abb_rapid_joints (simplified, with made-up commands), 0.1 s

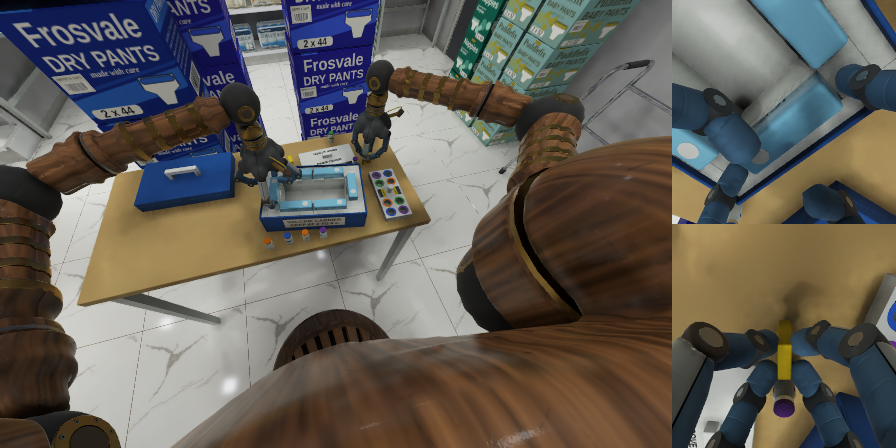R joints 61 83 -95 98 82 -86 -101, 691 -389 48, 0 0 -100, -75 66 0, 19, tips 0 -19 179, 20 1 179, 1 20 179, -19 0 179. L joints 26 84 -89 107 84 -92 64, 610 -3 101, 0 0 -100, -96 28 0, 108, tips 0 66 178, 34 0 132, 0 -62 179, -34 0 132. Torso joints 245. Base. Camera 99 -26 673, 47 -18 -87, -36 -93 0
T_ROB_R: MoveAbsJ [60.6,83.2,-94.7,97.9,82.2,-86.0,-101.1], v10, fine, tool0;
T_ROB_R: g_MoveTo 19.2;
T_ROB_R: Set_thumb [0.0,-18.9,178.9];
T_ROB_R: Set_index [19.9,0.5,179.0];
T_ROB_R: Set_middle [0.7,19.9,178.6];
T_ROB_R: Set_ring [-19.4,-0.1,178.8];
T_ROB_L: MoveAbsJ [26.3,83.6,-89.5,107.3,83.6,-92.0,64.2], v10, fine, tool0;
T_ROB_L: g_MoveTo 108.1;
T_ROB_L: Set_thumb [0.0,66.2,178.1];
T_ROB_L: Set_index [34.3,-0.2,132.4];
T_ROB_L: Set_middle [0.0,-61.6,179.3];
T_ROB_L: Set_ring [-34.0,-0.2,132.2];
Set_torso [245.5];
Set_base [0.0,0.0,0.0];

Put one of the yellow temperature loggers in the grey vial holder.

T_ROB_R: MoveAbsJ [60.5,83.3,-94.6,97.9,82.3,-86.1,-101.1], v10, fine, tool0;
T_ROB_R: g_MoveTo 4.2;
T_ROB_R: Set_thumb [0.0,-14.4,176.7];
T_ROB_R: Set_index [12.4,-0.3,176.0];
T_ROB_R: Set_middle [0.4,14.5,175.6];
T_ROB_R: Set_ring [-14.1,0.1,175.8];
T_ROB_L: MoveAbsJ [26.2,83.6,-89.3,106.9,84.1,-92.3,64.0], v20, fine, tool0;
T_ROB_L: g_MoveTo 107.9;
T_ROB_L: Set_thumb [0.0,65.9,178.1];
T_ROB_L: Set_index [34.4,-0.3,132.3];
T_ROB_L: Set_middle [-0.7,-61.3,179.8];
T_ROB_L: Set_ring [-33.9,0.5,131.9];
Set_base [0.1,0.0,0.0];
